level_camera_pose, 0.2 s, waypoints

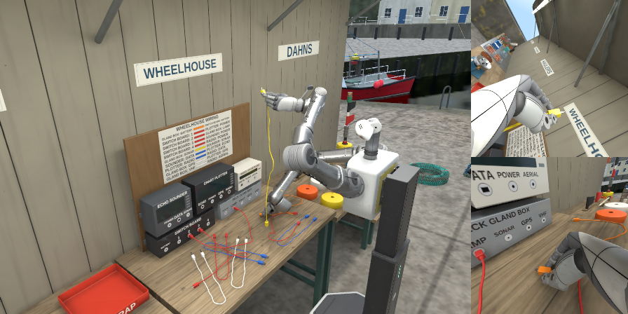R 145 1152 1817, -62 77 17, 27 0 96, 3, tips 16 36 134, 17 63 135, 7 47 79, -11 43 71. L 129 319 1519, -74 -21 64, 66 0 75, 1, tips 17 -38 133, 17 -63 134, 7 -48 67, -11 -46 60. Base. Camera 1168, -1 38 92, 100 3 0
R536788704438577517527500596003t500500500i500500500m500500500r500500500 L532580630426479564566500575001t500500500i500500500m500500500r500500500 B500500500

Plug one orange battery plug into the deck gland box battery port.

R536787704438577517527500596000t504533485i506468484m500500497r500500497 L532580630426479564566500575000t499463481i507537479r500501500
